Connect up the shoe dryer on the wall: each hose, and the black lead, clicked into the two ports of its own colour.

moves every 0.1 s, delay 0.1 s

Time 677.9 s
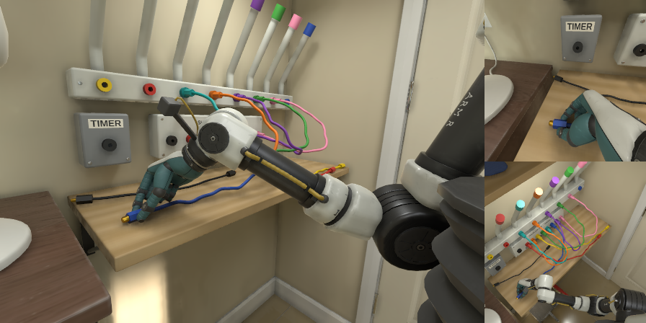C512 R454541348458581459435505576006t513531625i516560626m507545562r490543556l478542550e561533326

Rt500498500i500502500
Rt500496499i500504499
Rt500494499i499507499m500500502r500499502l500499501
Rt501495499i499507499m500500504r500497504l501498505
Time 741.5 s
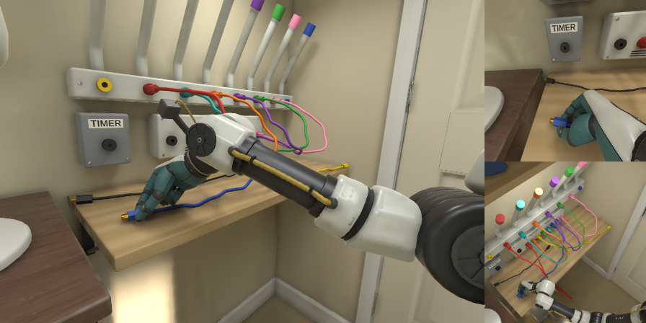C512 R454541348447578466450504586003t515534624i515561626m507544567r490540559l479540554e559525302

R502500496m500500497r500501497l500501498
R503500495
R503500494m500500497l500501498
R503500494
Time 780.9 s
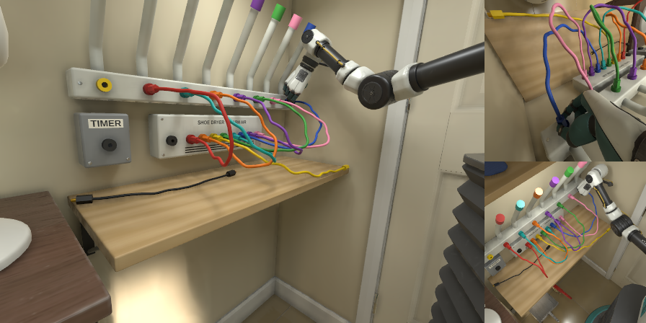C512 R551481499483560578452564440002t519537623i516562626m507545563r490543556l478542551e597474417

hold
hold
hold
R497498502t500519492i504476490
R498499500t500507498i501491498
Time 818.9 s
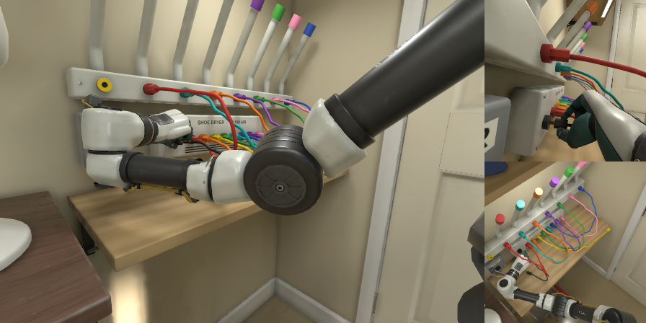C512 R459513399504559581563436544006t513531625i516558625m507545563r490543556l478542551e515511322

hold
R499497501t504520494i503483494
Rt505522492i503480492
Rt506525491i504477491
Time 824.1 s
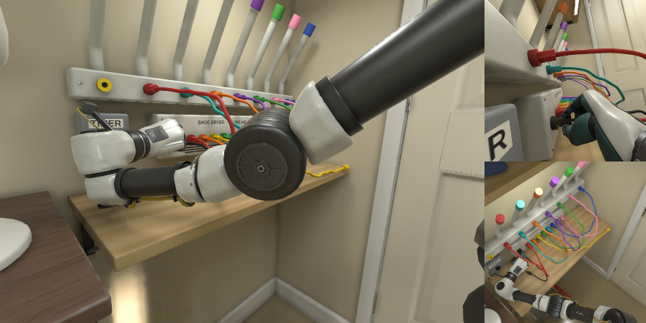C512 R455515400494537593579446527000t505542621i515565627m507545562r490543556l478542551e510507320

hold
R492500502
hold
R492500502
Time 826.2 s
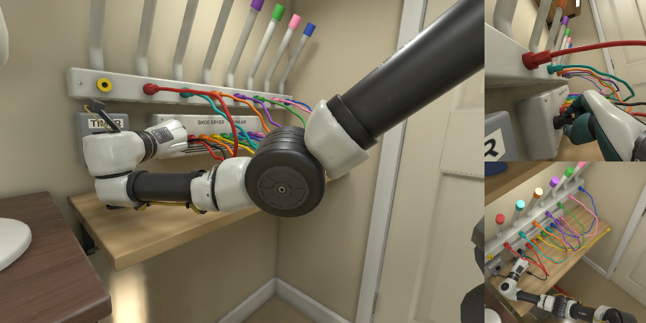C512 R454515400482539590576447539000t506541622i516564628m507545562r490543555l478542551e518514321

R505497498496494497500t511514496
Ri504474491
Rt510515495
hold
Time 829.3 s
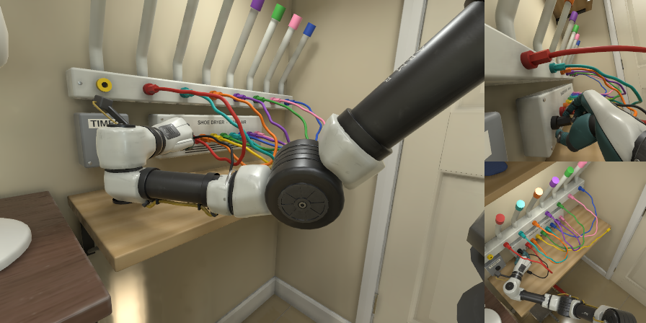C512 R455514400478543588572447544014t515526624i515567625m507543574r490540569l479539560e522517322

Rr500501499
R501496498i500497500
R501494497r500501499
R500492495r500501499
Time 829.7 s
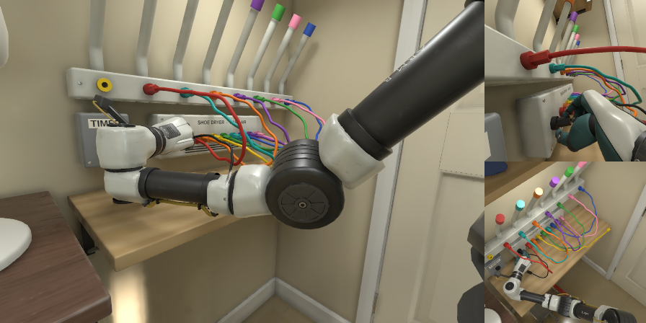C512 R455514400478543588572447544014t515526624i515567626m507543574r490540567l479539560e522517322

R499490493499499500500
R499486485496498501500
R498481473492495503500
R499483465488493504500i500499500
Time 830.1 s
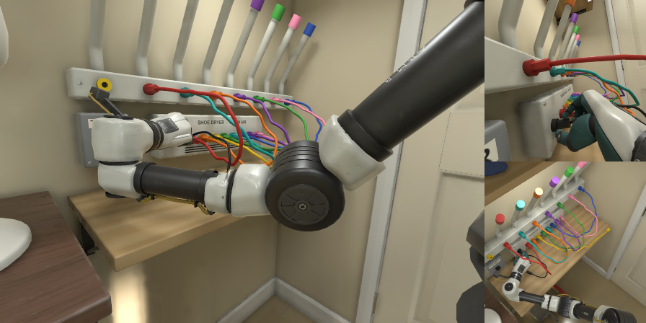C512 R455510395475547585572450548013t515526624i515565625m507543574r490541566l479539560e523518320

R501491465484492506500i500501500r500499500
R505502471482491506500i500502500
R508509477482491507500
R513516483482491506500
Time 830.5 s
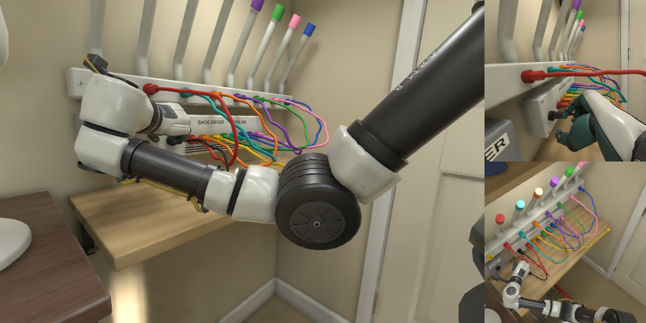C512 R455510384462561570569468565013t515526624i515566625m506543574r490540567l479539560e526522317

R516519488482491507500
R518524493482491507500
R519528497483492506500
R519529500485493505500
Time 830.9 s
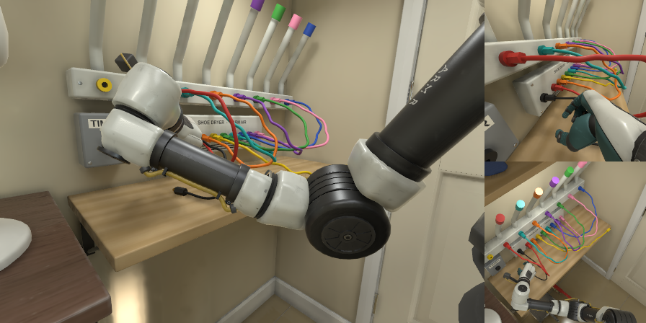C512 R460520380449570550563490577014t515526624i515566625m506543574r490540567l479539560e538526321

R518528502488494504500
R514524503492496503500
R510518503495497502500
R506510502497499501500
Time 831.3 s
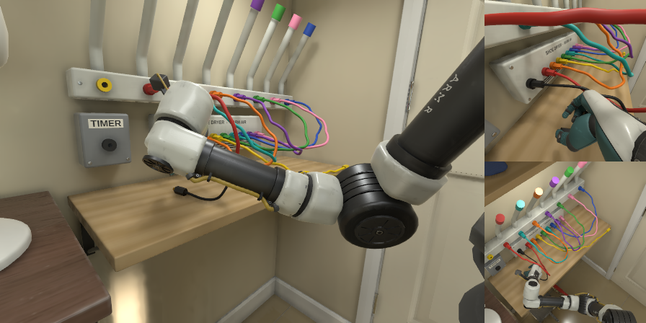C512 R465530380443573538558503581014t515526624i515566625m506543574r490540567l479539560e550526327

hold
hold
R501498499
hold
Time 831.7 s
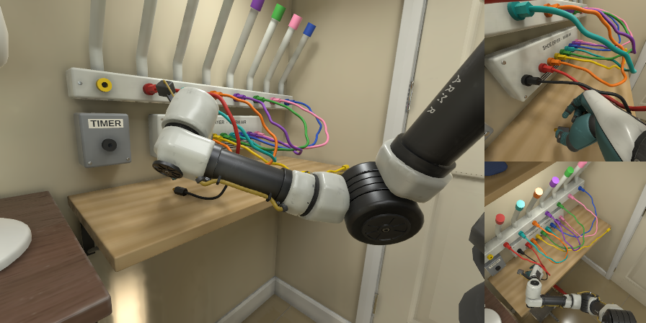C512 R466531381443573537558504581014t515526624i515566625m506543574r490540567l479539560e551526328

hold
R501504499i500499500
R501510499t501505499i501495499m500500499r500500499l500500499
R501519499t501500500i499500500m499500500l500501500
R501521499t500505499i500495499m500500499l500500499
R501520499t500498501i500502501m500500501l500500501
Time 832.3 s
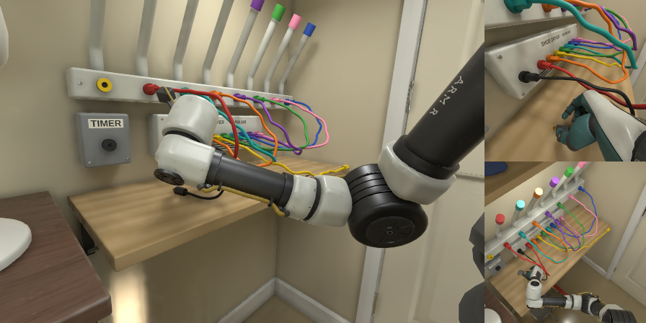C512 R466536381443573537558504581010t516528624i515564625m506543574r490540566l479539559e553527327

R501514499t500504499i501496499m500500499l500500499
R501507499t500498501i500503501m500500501l500500501
Ri499502500
hold
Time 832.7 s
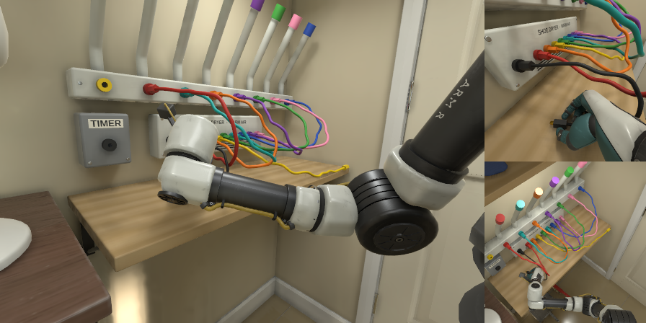C512 R466541381443573537558504581010t515528624i516563625m506543574r490540566l478539560e554528325

Ri499503500
Ri499504501
hold
hold
R500500500t500506500i500497501
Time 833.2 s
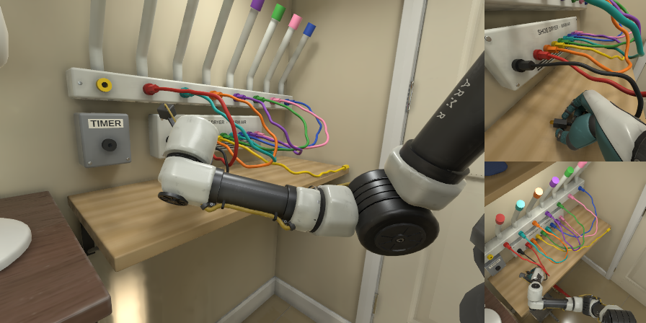C512 R466541380443573537558504581011t515528625i516564625m506543574r490540566l478539560e554528325

hold
Rt500506500i500495500
R500500499t500505499i500495499
Rt500510497i501490497m500500498r500500499l501500498
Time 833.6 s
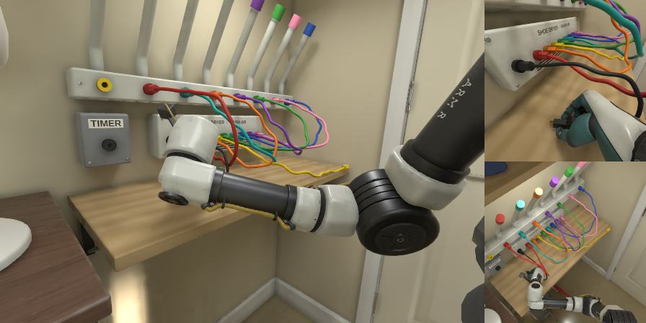C512 R466541381443573537558504581007t515531625i515562626m506543574r490540566l478539560e554528325

Rt501515495i502485495m500500497r500500497l501500497
Rt501516495i502484495m500500497
Rm500500497r500500497l501500497
Rm500500497r500500497
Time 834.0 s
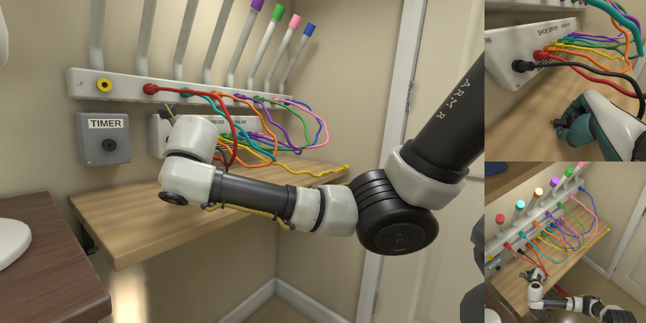C512 R466541381443573537558504581005t515532625i515561626m507544570r490540562l479539556e554528325

Rm500500497l501500498
R500500498m500500497r500500497l500500498
R499500497
R498500495m500500497r500501497l500500498
R497500495
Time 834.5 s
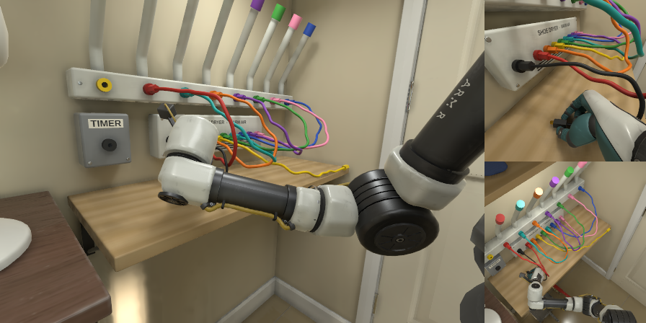C512 R466541380443573537558504581005t515532625i515561626m507544567r490540559l479539554e553528325

R497500495m500500497l500501498
R497500495
Rm500501498r499501499l500501499
R499500497
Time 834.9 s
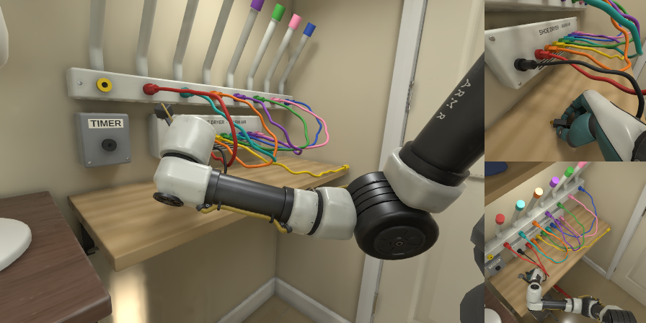C512 R465541379443573537558504581005t515532625i515561626m507544564r490541557l479540552e552528323

hold
Rr500502499l500501499
hold
Rt501518494i503482493l500501500
Rt503528489i505473488
Rt503532486i506469485
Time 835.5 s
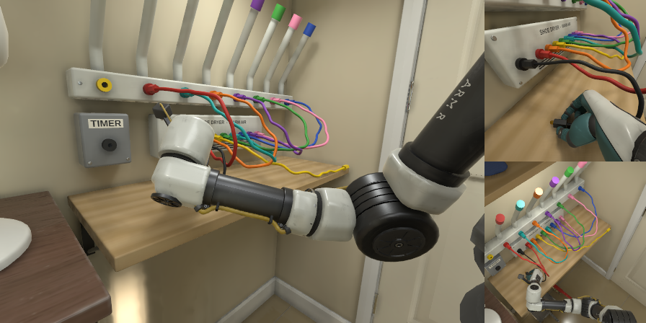C512 R465541379443573537558504581005t515532625i516560626m507545563r490543556l478542551e552529323

hold
Rt503532486
R501495499
R501490499
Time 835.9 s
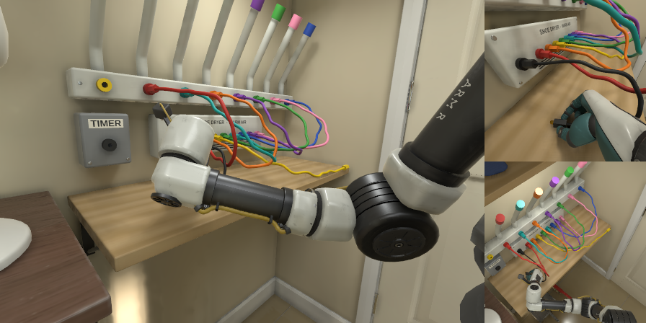C512 R465541379443573537558504581004t515533624i516560626m507545563r490543556l478542551e552528323

R501480500
R501473500t503525491i504475490m500500499l500500499
R502473501t502517495i502483494r500501499
R502480500t502516495i502484494
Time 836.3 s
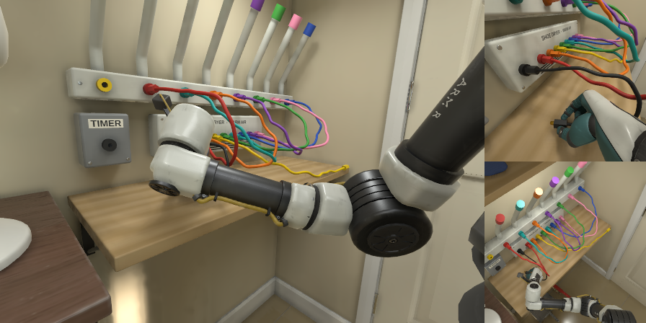C512 R465535379443573537558504581004t514533624i516560626m507545563r490543556l478542551e550527326

R501489500
hold
hold
R501498499
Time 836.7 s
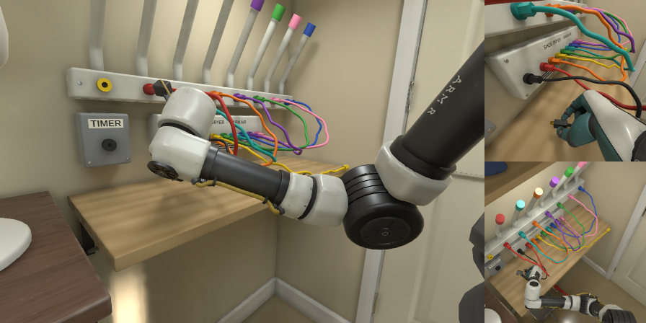C512 R465531379443573537558504581005t514532625i515560626m507545562r490544555l478542550e550526327

hold
R500497498499500500500
R498495496498500501500
R495493494495501503500
R493491491493503504500
R490488489491504506500
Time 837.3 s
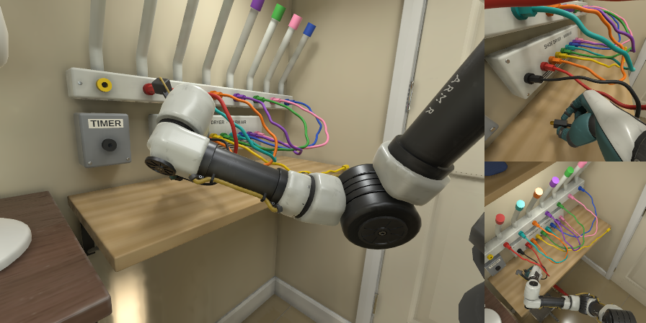C512 R464530378442574535558509581005t514532625i515560626m507545562r490544555l478542550e547526327

R488487487489504507500
R486485486487504508500
R484485486485505508500
R484485486485505508500
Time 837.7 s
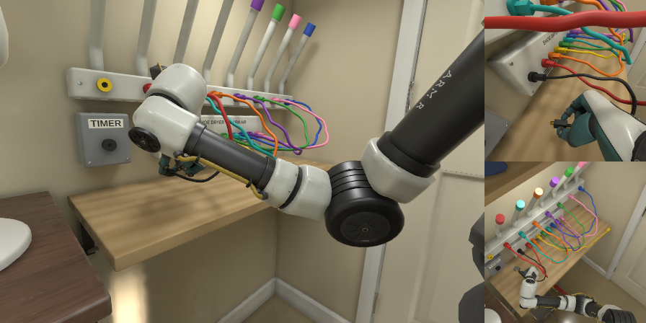C512 R458526373437572527561525575005t514532625i515560626m507545562r490544555l478542550e540524326

R484485487485506508500
R484485488485506508500
R483485490485505509500
R482486491485505509500
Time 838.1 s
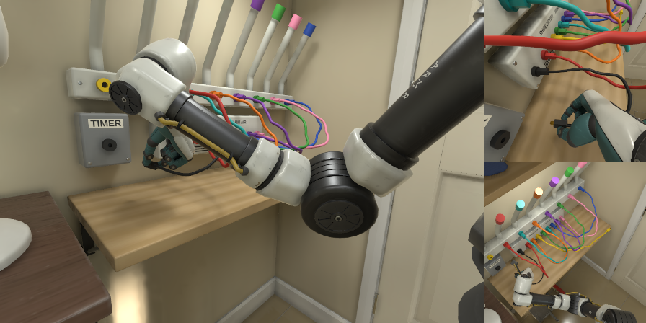C512 R451520368430569517562548561005t514532625i515560626m507545562r490544555l478542550e532520327

R483487492485505509500
R481487494485505508500
R479488498485505508500
R478489503487505507500
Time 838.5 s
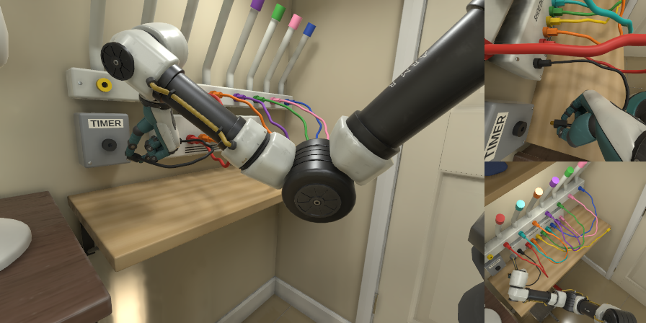C512 R443516366423563510560565546005t514532625i515560626m507545562r490544555l478542550e527515330

R478491508490504506500
R481493510494502504500
R486495509
R492497506499500501500
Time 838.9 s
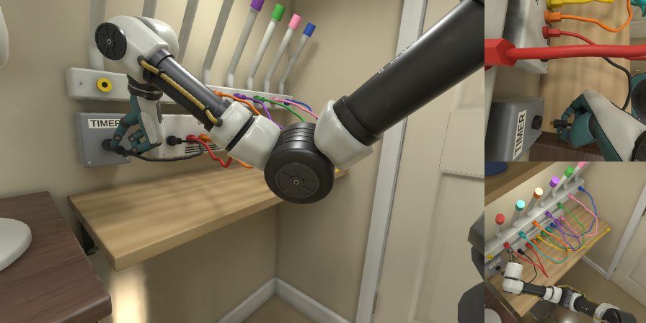C512 R436514369420560507557573538005t514532625i515560626m507545562r490544555l478542550e522510332

hold
R499498500
hold
hold
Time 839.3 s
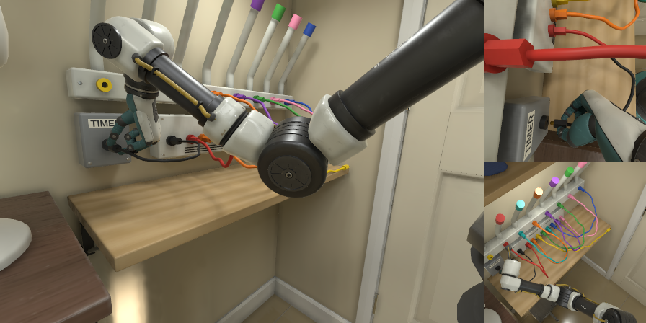C512 R434514371420559506557573537005t514532625i515560626m507545562r490544555l478542550e521509332

R501498499
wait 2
R501498499503502501500
R500498499505504502500
R499498499505504502500
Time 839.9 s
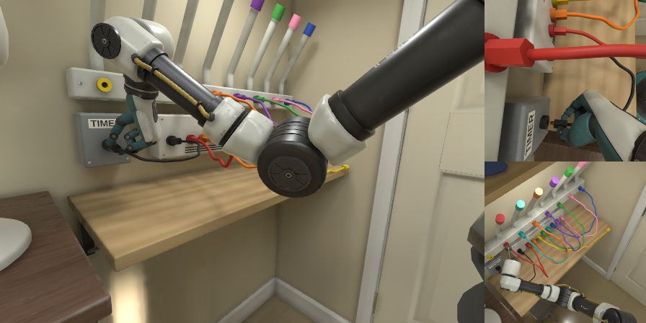C512 R434514371419558510557573538005t514532625i515560626m507545562r490544555l478542550e521510330

R499497501
R498498502
R498498502
R498498501
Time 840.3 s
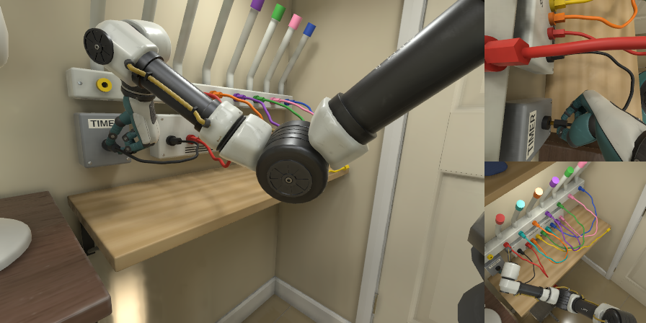C512 R433514372419557513557572539005t514532625i515560626m507545562r490544555l478542550e520510329

R499497501
R499498501i501493497
R499498501t501509497i501492497r500499501l501500501
Rt500498502i499503503m499499512r500496511l501497509
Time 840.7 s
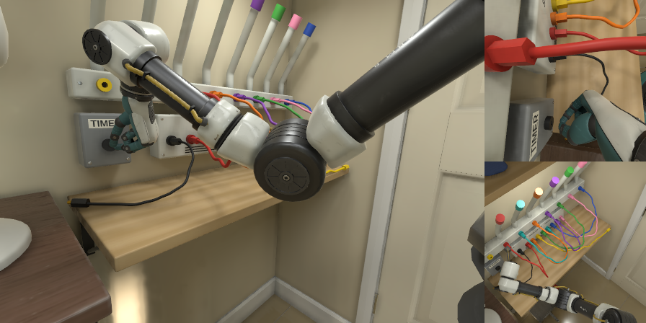C512 R432514372419557513557572539000t515541622i517552623m507545562r490544555l478542550e519510329

Rt500499502
Rt501501502i500500502
Rt500504501i500496500
Rt501507498i502491497r500501500
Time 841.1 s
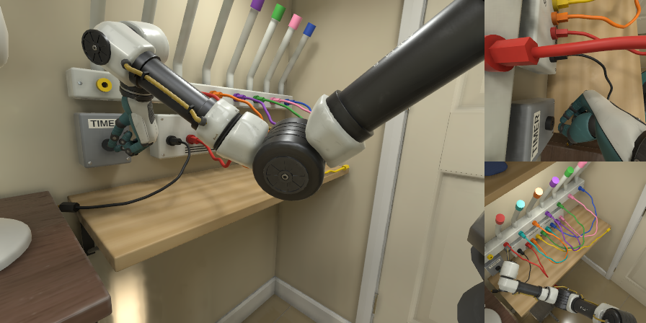C512 R432514373419557513557572539000t515540625i516554626m506544574r490540566l478539559e519510329

R502499498501499500500t501504498i501494498
R504501496503497499500t501496498i500504499
R507505494506494498500t500489500i498511500
R508508492510491497500t500488500i498513500
